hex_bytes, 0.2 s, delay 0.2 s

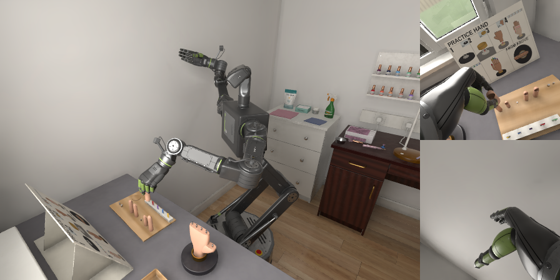R -134 117 1458, -74 -27 -61, -60 -13 79, 96, tips 15 -12 123, 21 106 124, 4 106 125, -13 107 122, -28 104 102. L -253 593 789, -23 96 13, 67 6 74, 7, tips 15 -31 125, 15 -61 126, 7 -44 64, -10 -43 57, -22 -41 52. Base. Camera 789, 0 42 91, 100 -1 0

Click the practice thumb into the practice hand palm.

8037FA7FF8008008000008008008008008008008008008008008008008008008006078A96F48218067BAFFF7FE7D77ED8088287ED8008008007F67F87F17FC7F37F4800800800
